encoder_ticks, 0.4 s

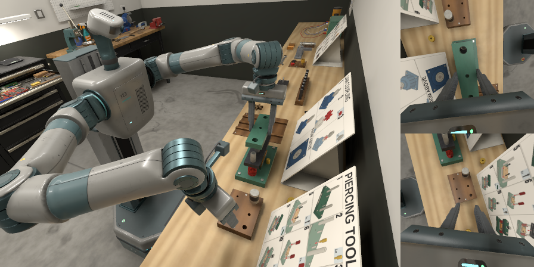R joints 103 53 -91 85 -73 83 -33, 688 -341 128, 15 31 -94, 90 -43 0, 44. L joints 103 8 -84 66 -81 102 -32, 691 2 163, 0 0 -100, -100 1 0, 54. Torso joints 595. Base. Camera 815 -636 629, -41 70 -59, 89 44 -10
3222,2655,1015,3010,1222,2996,1676,44,3222,2142,1093,2793,1121,3212,1687,54,595,0,0,2048

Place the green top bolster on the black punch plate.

3222,2656,1015,3013,1222,2995,1677,44,3208,2134,1088,2803,1113,3197,1701,44,595,0,0,2048
